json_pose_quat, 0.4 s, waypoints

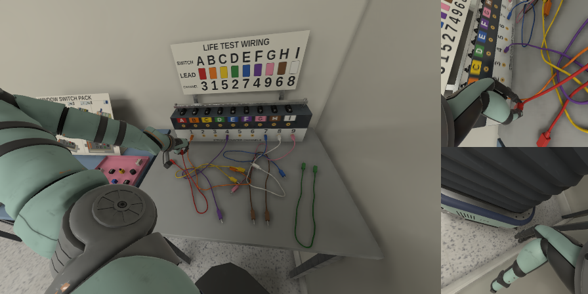R 57 -299 383, -21 -43 -88, 50 72 -47, 81, tips 13 -10 103, 18 89 104, 3 90 105. L 344 519 902, 3 41 -91, -100 9 0, 0, tips 9 -31 103, 18 -48 105, 5 -37 53. Base. Head 41 37. Camera 136 58 1348, 51 52 -68, 65 -76 -10
{"right": {"position": [0.057, -0.299, 0.383], "rotation": [0.040, -0.281, -0.928, 0.242], "gripper": 0.081, "thumb": [0.013, -0.010, 0.103], "index": [0.018, 0.089, 0.104], "middle": [0.003, 0.090, 0.105]}, "left": {"position": [0.344, 0.519, 0.902], "rotation": [0.153, -0.658, 0.723, 0.142], "gripper": 0.000, "thumb": [0.009, -0.031, 0.103], "index": [0.018, -0.048, 0.105], "middle": [0.005, -0.037, 0.053]}, "base": [0.000, 0.000, 0.000], "head": [0.712, 0.640]}

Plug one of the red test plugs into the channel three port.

{"right": {"rotation": [0.039, -0.282, -0.928, 0.241]}, "left": {"position": [0.386, 0.497, 0.906], "rotation": [0.187, -0.551, 0.804, 0.124], "thumb": [0.019, -0.047, 0.097], "index": [0.017, -0.030, 0.097], "middle": [0.005, -0.038, 0.052]}, "base": [0.000, 0.000, -0.001]}
